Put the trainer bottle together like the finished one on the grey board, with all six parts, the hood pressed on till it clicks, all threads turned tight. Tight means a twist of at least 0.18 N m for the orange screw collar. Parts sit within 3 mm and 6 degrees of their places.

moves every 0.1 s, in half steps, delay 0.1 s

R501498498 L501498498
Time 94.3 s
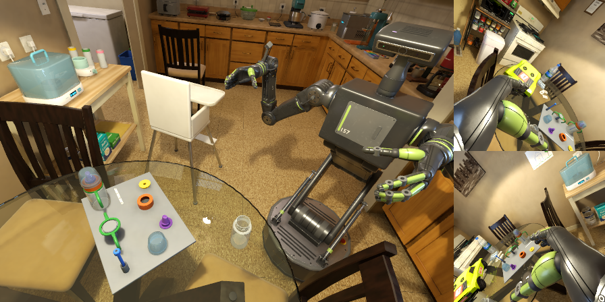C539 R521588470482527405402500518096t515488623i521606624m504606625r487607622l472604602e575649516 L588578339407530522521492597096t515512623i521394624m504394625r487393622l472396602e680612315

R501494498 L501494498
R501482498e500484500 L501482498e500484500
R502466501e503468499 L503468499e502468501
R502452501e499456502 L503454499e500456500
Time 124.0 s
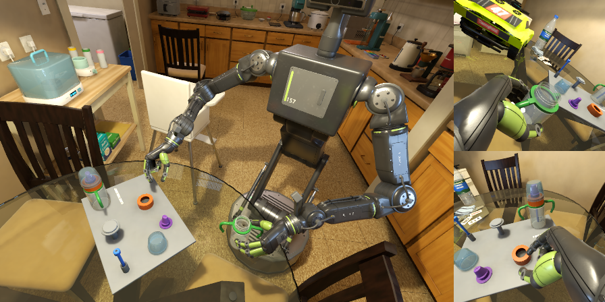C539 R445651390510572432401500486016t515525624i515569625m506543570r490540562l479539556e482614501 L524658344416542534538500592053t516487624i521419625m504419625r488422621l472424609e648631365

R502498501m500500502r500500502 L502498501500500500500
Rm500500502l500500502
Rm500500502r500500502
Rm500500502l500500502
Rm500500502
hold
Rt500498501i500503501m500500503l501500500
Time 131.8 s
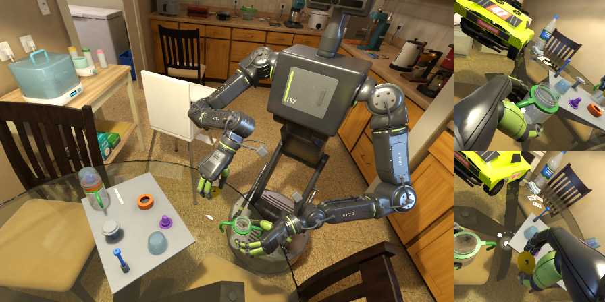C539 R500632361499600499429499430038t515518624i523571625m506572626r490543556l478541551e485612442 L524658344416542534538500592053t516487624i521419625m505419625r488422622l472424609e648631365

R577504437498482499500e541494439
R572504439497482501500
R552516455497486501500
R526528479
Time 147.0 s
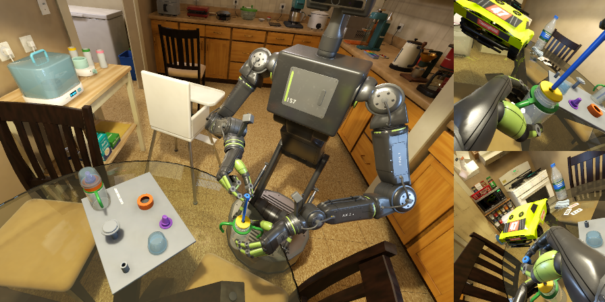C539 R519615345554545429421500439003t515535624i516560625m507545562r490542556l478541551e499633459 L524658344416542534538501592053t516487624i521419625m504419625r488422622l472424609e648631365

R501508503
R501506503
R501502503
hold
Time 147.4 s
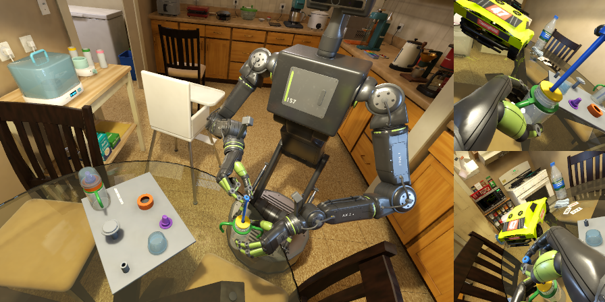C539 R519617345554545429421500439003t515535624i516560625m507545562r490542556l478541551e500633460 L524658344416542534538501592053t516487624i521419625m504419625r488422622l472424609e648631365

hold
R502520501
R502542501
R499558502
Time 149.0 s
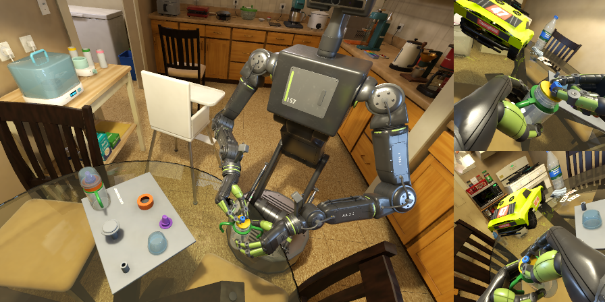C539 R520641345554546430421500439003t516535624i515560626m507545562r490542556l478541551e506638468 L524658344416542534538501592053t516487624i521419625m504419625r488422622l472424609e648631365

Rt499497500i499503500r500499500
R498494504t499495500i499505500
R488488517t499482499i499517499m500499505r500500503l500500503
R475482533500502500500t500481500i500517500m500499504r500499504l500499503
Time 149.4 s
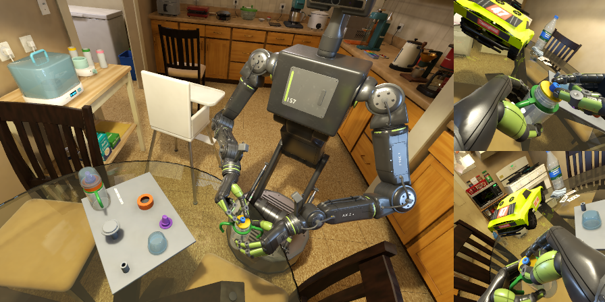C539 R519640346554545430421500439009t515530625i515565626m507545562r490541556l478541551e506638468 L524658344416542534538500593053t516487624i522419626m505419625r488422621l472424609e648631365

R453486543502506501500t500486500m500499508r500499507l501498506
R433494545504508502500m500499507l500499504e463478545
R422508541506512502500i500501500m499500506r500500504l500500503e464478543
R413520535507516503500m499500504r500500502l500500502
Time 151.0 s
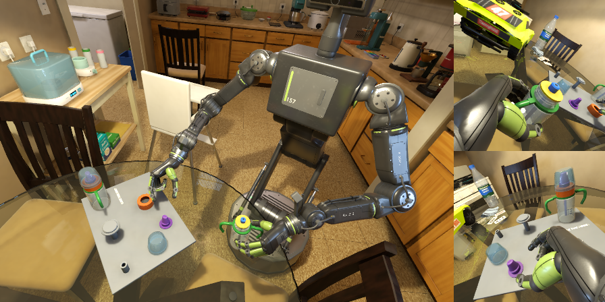C539 R455654373519561423403500476033t515514625i515580626m506543574r490540566l479540559e491627489 L524658344416542534538500593053t516487624i522419626m505419626r488422621l472424609e648631365

hold
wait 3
Lt499474495r500503500
R504496500
hold
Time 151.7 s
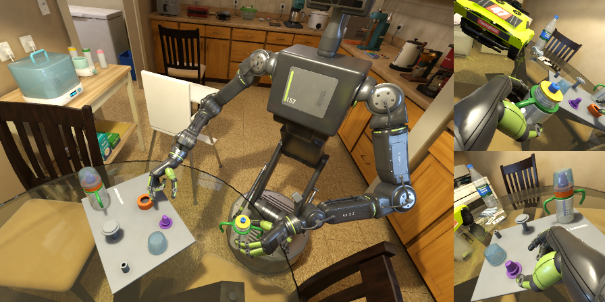C539 R454654373519562424403500476033t515514625i515580626m506543574r490540566l479540559e491627489 L524658344416542534538500593053t516487624i522419626m505419626r488422621l472424609e648631365

R502498501
hold
hold
R505512483t500505500i500495500
R509526465
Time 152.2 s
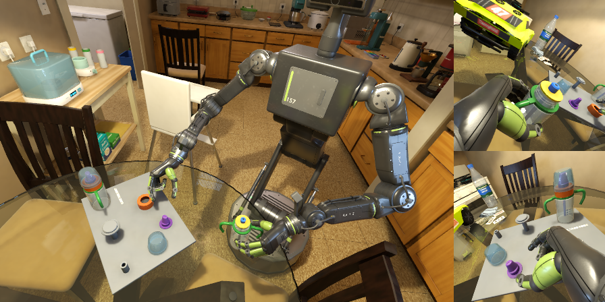C539 R454654373518562424403500476033t515514625i515580626m506543574r490540566l479540559e491627489 L524658344416542534538500593053t516487624i522419626m505419626r488422622l472424609e648631365

R509534454t500505500i500495500
R510536452t500501500
R510532456t500505499i501493499m500500499r500500499
R509526465t500502500i500498500m500501500r500499500
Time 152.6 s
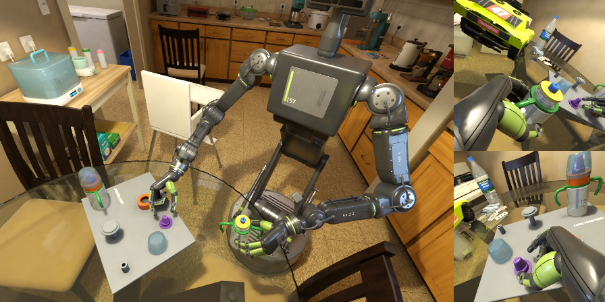C539 R457663362519562424403500476026t515518625i515575626m506543574r490540566l479540559e495632479 L524658344416542534538500593053t516487624i522419626m505419626r488422622l472424609e648631365

R506514481t500505499i500493499r500500499
R502502494t499500500i499501500m500500501r500500501
hold
hold
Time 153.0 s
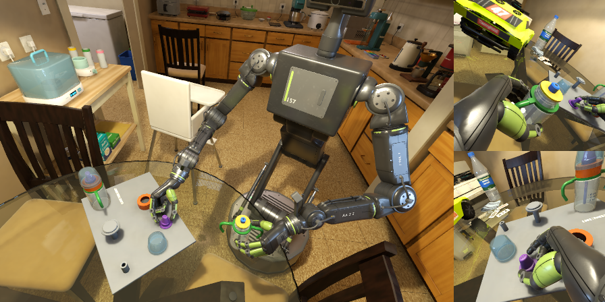C539 R457666359519562424403500476020t515522624i515571625m506544574r490540566l479540559e497633474 L524658344416542534538500593053t516487624i522419626m505419626r488422622l472424609e648631365

Rt500499500 Li498515498
R502498501
R502498501500498500500t500504500i500495500
R499498502
R497498501500498500500t500504500i500495500
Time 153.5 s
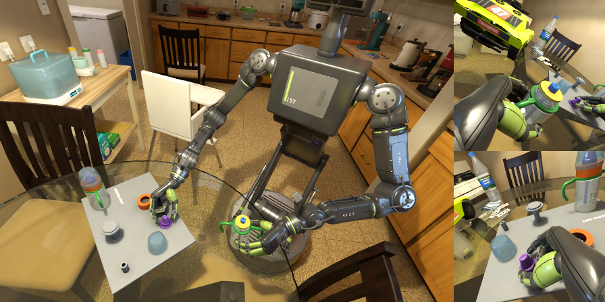C539 R457665359519562424403500475019t515523624i515570625m506543574r490540567l479540559e497633474 L524658344416542534538500593053t516487624i521419626m505419626r488422622l472424609e648631365

Rt500504500i500495500
Ri500495500
Rt500503500i500495500
Rt500504500i500495500
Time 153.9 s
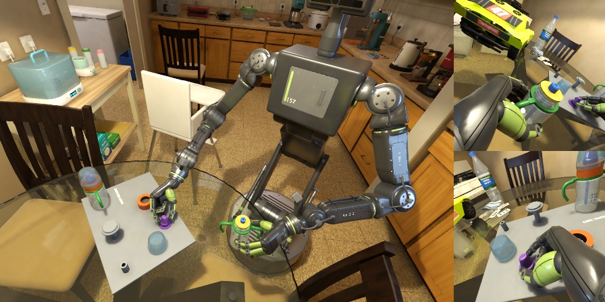C539 R457665359520562424403500475012t515527624i515564626m506543574r490540567l479540559e496633474 L524658344416542534538500592053t516487624i521419626m505419626r488422622l472424609e648631365

Rt500504500i500495500
Rt500502500i500497499r500500499
Rt500506498i501493497m500500498r500500498l500500499
R502498501t501510497i502489496m500500497r500500497l500500497
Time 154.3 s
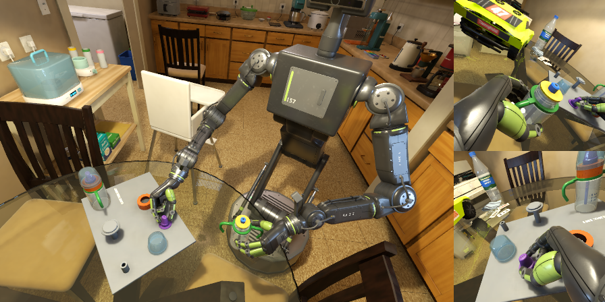C539 R457665359520562424403500475010t515528625i515562626m506543574r490540566l479540559e496633474 L524658344416542534538500592053t516487624i521419626m505419626r488422622l472424609e648631365

R504486502t501511497r500500497
R504466502500502500500t501512497i502489497m500500497r500500497
R516446498500500500500t501512497m500500497r500500497l501500498e488492508
R535430493500492500500t501513497m500500497r500500497l501501498
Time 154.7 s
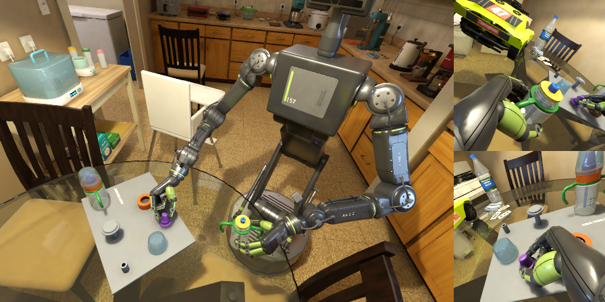C539 R458661359519562424403500475009t515528624i516561625m506544571r490540562l479540556e496632474 L524658344416542534538500592053t516487624i521419626m505419626r488422622l472424609e648631365

R552424490500488500500m500500497r500500497l500501498
R562424487500484500500t501514496i501487496m500500497r500500497l500500498
R567430485500484500500t501515495i502486495m500500497l500500498
R570434484500484500500t501516495i502484495m500500497r500501498l500501498
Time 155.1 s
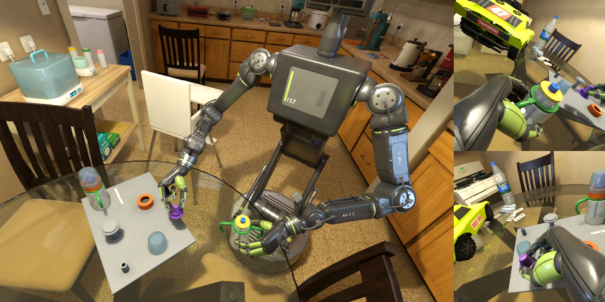C539 R470645356526562426406500466009t515529624i515561625m506544567r491540559l479540553e492630475 L524658344416542534538500592053t516487624i521419626m505419626r488422622l472424609e648631365

R576438485498484499500m500500497l500501498
R581442484498482499500e492492477
R584448481500482500500m500501498r499501499l500501499e495492470
R585454480500484500500e502498464
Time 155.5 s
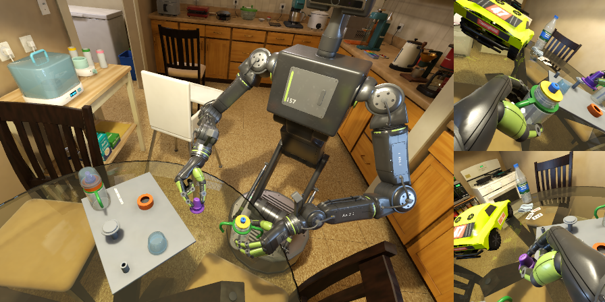C539 R487632352535562430411500455008t515529624i515561626m506544564r491541557l479541551e491629471 L524658344416542534538500592053t516487624i521419626m505419626r488422622l472424609e648631365

R588466481500484500500
R593480481500484500500r500501499
R591492480500484500500
R588504481500484500500
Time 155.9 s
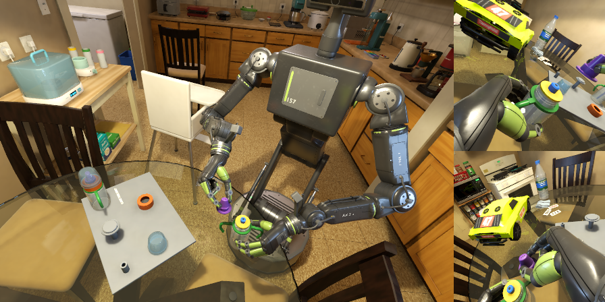C539 R507626348543562435417500445009t515529624i515561626m506545563r490542556l478542551e493629462 L524658344416542534538500592053t516487624i521419626m505419626r488422622l472424609e648631365

R569516486498488499500
R537528494498494499500
R513526499e506506507
hold
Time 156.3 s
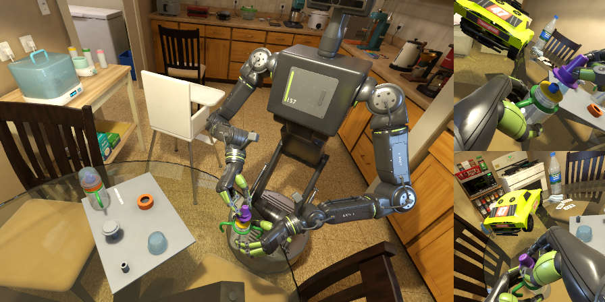C539 R519631345548562438421500439009t515529624i515561626m506545563r490542556l478542551e499633458 L524658344416542534538500592053t516487624i521419626m505419626r488422622l472424609e648631365

hold
hold
R499498502
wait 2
R498498504
hold
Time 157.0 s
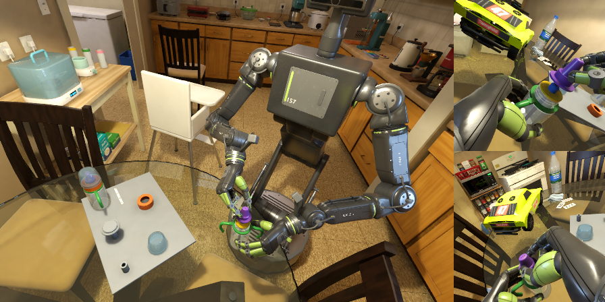C539 R519632345548561438421500439009t515529624i515561626m506545563r490542556l478542551e499633459 L524658344416542534538500592053t516487624i521419626m505419626r488422622l472424609e648631365

Lt500474495m499508498r501503500
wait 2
R500502500
R503504499
R505506498
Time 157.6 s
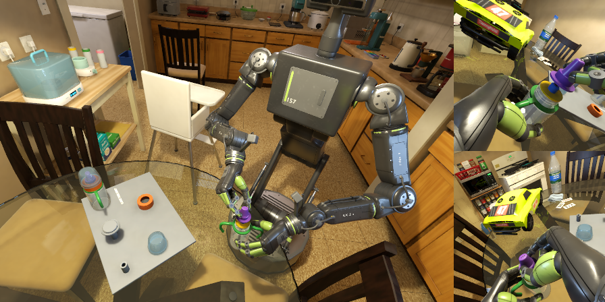C539 R519632345548561438421500439009t515529624i515561626m506545563r490542556l478542551e499633459 L524658344416542534538501592053t516487624i521419626m504419625r488422622l472424609e648631365

R505508498
R502510501
R501508503
R499508502
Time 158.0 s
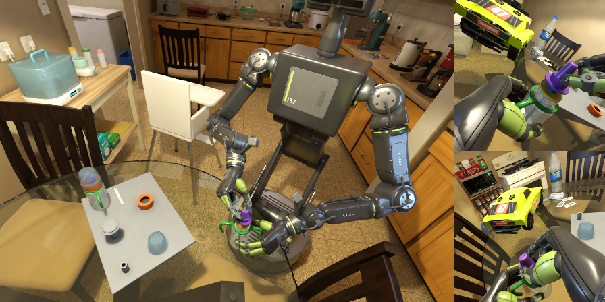C539 R520634344548561438421500439009t515529624i515561626m506545563r490542556l478542551e500633459 L524658344416542534538501592053t516487624i521419626m504419625r488422622l472424609e648631365

R500508500
R502506501
R501506503
R501506503
